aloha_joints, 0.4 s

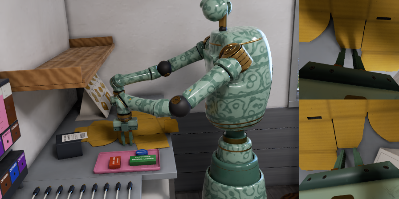R joints 69 13 -55 39 84 -105 -57, 618 -224 13, -2 -1 -100, 95 32 -3, 24. L joints 62 21 -59 68 90 -112 -18, 559 176 12, -1 1 -100, -100 3 1, 23. Torso joints 335. Base. Camera 422 1559 648, 1 -96 -29, -100 1 -6
[1.073, 0.366, -1.027, 1.180, 1.579, -1.959, -0.317, 0.21, 1.204, 0.234, -0.953, 0.680, 1.472, -1.824, -0.996, 0.22, 0.335, 0.000, 0.000, 0.000]

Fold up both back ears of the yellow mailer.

[0.968, 0.474, -1.035, 1.493, 1.305, -1.798, -0.133, 0.22, 1.034, 0.441, -0.931, 1.169, 1.338, -1.645, -0.780, 0.22, 0.335, 0.000, 0.000, 0.000]
